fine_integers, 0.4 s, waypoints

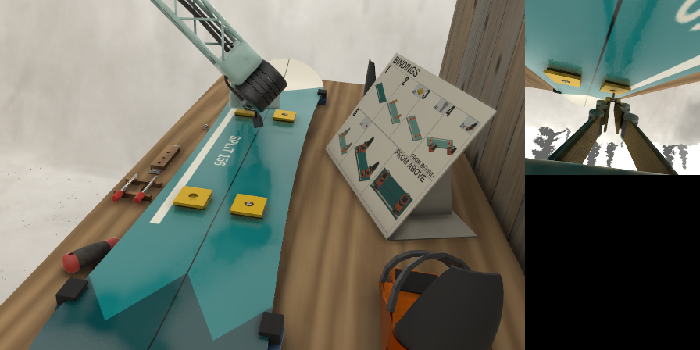R 523 -876 53, 90 22 -38, -23 97 1, 9. Base. Camera -772 -1078 483, 88 10 -46, 14 -99 7
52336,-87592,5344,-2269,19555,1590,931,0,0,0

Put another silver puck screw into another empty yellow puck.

52372,-87699,4077,-2267,19553,1589,48,-3,-10,-1
